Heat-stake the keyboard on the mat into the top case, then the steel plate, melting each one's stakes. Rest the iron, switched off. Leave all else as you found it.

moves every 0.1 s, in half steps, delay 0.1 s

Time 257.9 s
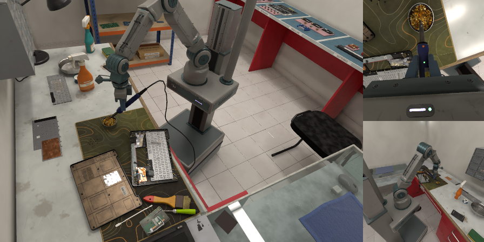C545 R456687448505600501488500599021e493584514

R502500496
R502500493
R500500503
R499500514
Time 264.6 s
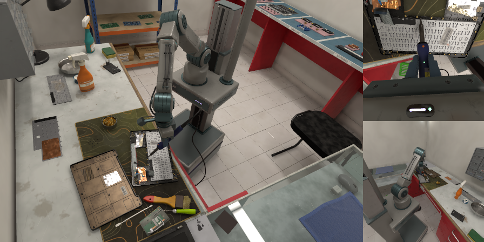C545 R507694407509600503466500594021e505596485

R500500500
hold
hold
hold
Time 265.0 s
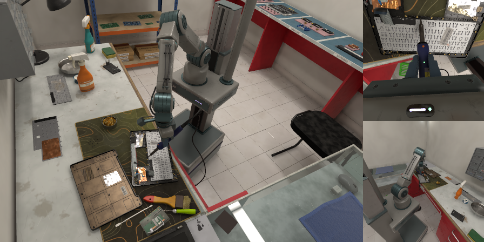C545 R507694407509600503466500594021e505596485

hold
hold
hold
R500500500
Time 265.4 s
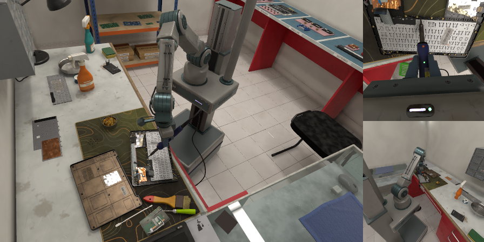C545 R507694407509600503466500594021e505596485

hold
R501496502
R501492504
R497490521
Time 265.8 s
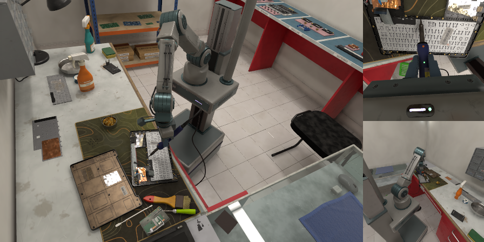C545 R507693407509600503466500594021e505595485

R492494540
R488496551
R491500549502500499500
R494504528
